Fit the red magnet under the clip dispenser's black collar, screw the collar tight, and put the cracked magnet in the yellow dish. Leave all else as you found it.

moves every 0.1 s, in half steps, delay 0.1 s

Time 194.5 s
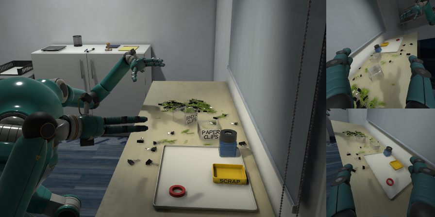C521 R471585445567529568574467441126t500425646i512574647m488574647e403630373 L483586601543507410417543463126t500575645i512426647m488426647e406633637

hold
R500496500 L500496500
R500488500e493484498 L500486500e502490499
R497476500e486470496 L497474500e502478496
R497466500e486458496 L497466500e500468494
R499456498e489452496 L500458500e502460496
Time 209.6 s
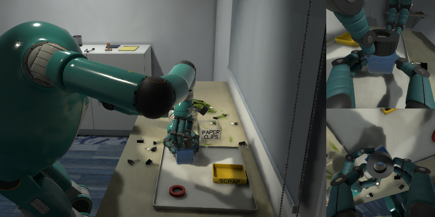C521 R516618489500600500449500414058t500461645i512536647m488537647e493557418 L517631493510527404401500489051t500535645i512467646m488467646e442613580

R500498500500604500500t500498500
R500500500500610500500
R500502500500610500500
R500500500499610498500e500502500
R500500500499612498500
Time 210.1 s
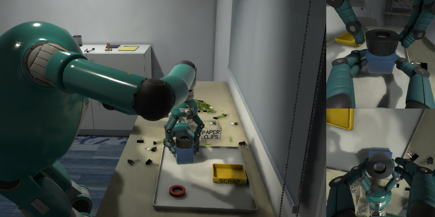C521 R516618489500600500400500501065t500458645i512540647m488540647e493559418 L517631493510527404401500489051t500535645i512467646m488467646e442613580

R500500500500612500500
R500500500500610500500
R500500500500610500500
R500500500500612500500
R500500500500612500500e500502500
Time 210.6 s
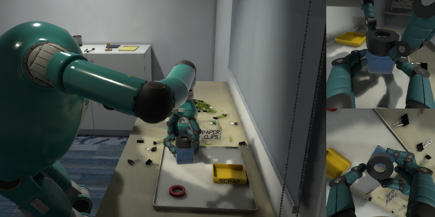C521 R516618489500600500442500581065t500458645i512540647m488540647e492560418 L517631493510527404401500489051t500535645i512467646m488467646e442613580

R500500500500610500500
R500500500500610500500
R500500500500612500500
R500500500500612500500
R500500500497610500500
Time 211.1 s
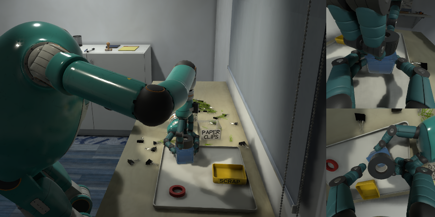C521 R516618489500600500541500591065t500458645i512540647m488540647e492562418 L517631493510527404401500489051t500535645i512467646m488467646e442613580

R500500500497610500500
R500500500500610500500e499504498
R500502500500612500500
R500500500499608498500t500504500i500496500m500496500
R500500500499596498500t500505500i500495500m500495500
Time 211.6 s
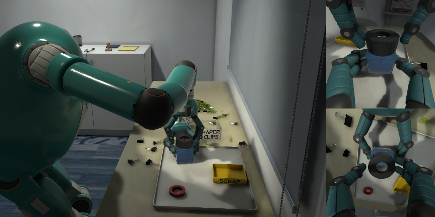C521 R516618489500600500599500510065t500458645i512540647m488540647e492564419 L517631493510527404401500489051t500535645i512467646m488467646e442613580

R500500500500578500500t500505500i500495500m500495500
R500500500500544500500t500505500i500495500m500495500
Rt500505500i500501500m500495500
R500500500500502500500t500501500i500499500m500499500
Rt500513497i500489498m500490498
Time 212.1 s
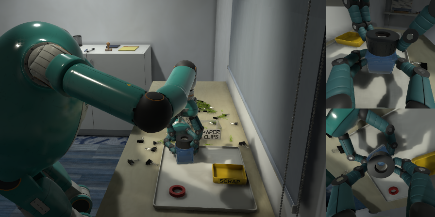C521 R516618489500600500589500455054t500464645i512536647m488535647e492566419 L517631493510527404401500490051t500535645i512467646m488467646e442613580

R500500500500496500500t500525493i500479496m500480496
R500500500500470500500t500532489i500475493m500474493
R500500500500442500500t500528490i500477494m500477494
R500500500500416500500t500527491
R498500501501398502500t500524493i500479495m500480495
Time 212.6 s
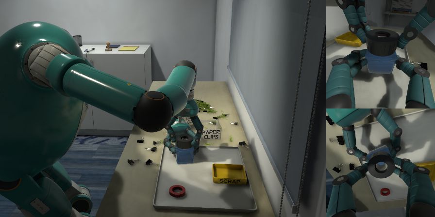C521 R516618489500600500599500483050t500467645i512534646m488533646e492566419 L517631493510527404401500489051t500535645i512467646m488467646e442613580

R498498501501390502500t500522494i500481496m500481496e502480496
R498498501501388502500t500521494i500482496m500482496 L502500499
R498500501501388502500t500520495
R498500501501388502500 L502500499
R497500500500388500500i500483496m500483496
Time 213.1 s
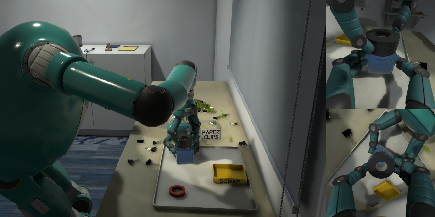C521 R517618489500600500565500576050t500467645i512534646m488533646e492562418 L517631493510527404401500490051t500535645i512467646m488467646e442613580

R497500500500390500500t500520495
R496500501500390503500
R496500501500388503500
R496500501500388503500
R496500501501388502500
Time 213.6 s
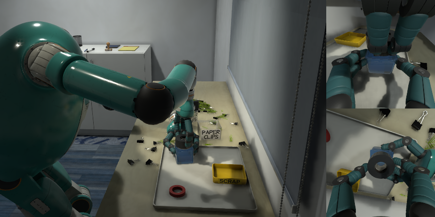C521 R517618489500600500467500595050t500466645i512534646m488533646e492561418 L516631492510527404401500490051t500535645i512467646m488467646e442613580

R497500500500388500500
R497500500500388500500e502486499
R496500498500390503500
R496500498500390503500
R497500500500388500500
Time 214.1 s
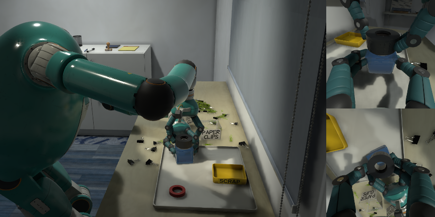C521 R517617489500600500400500509050t500466645i512533646m488533646e493558418 L516631492510527404401500490051t500535645i512467646m488467646e442613580

R497500500500388500500
R497500497498390501500
R497500497498392501500t500516497i500488498m500488498
R499500498500406503500t500505499i500496499m500496499
R499500498500426503500t500499500i500501500m500501500
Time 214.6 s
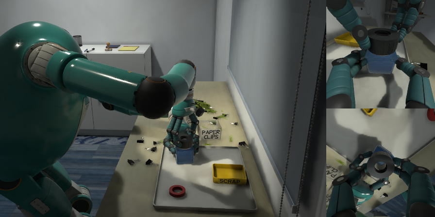C521 R516617489501600500432501427051t500465645i512534646m488533646e493557418 L516631492510527404401500490051t500535645i512467646m488467646e442613580

R499500498500456500500t500498500i500502500m500502500
R499500498500490500500t500498500i500503500m500503500
R500500500500528500500t500497500i500504500m500505500
R502500499500560500500t500496500i500505500m500506500e501498502
R502500499499588498500t500496500
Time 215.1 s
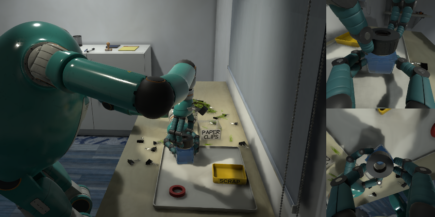C521 R516617489500600500441500419060t500461645i512537646m488537646e493557418 L517631492510527404401500489051t500535645i512467646m488467646e442613580

R500500500499604498500t500498500
R498500501500610500500
R500500500500610500500
R500500500500610500500
R501500502500610500500e500498500
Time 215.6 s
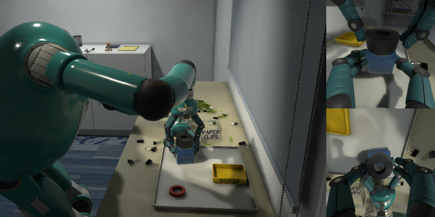C521 R516617489500600500400500504065t500458645i512540646m488540646e493558418 L517631492510527404401500489051t500535645i512467646m488467646e442613580

R501500502500610500500
R500500500499612498500
R499502498500612500500
R500500500500610500500
R500500500498610501500
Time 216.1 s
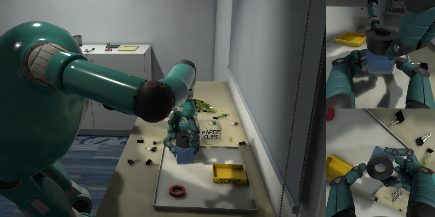C521 R516617489500600500453500588065t500458645i512540646m488540646e492559418 L517631493510527404401500489051t500535645i512467646m488467646e442613580

R500500500499612498500
R500500500499612498500
R500500500500610500500
R500500500500610500500e500502500
R500500500500612500500
